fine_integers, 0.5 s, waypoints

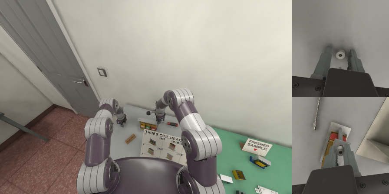R 465 -72 165, 0 -1 -100, -94 -34 0, 17. L 499 265 14, -1 0 -100, -97 26 1, 36. Base. Camera 26 7 905, 70 4 -71, 6 -100 0
46506,-7180,16494,25635,-18075,28,1675,49910,26538,1446,19118,-24858,-46,3573,0,0,0

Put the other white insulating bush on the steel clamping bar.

46422,-7194,14648,25659,-18087,56,0,49887,26585,1337,19155,-24907,30,0,11,4,0
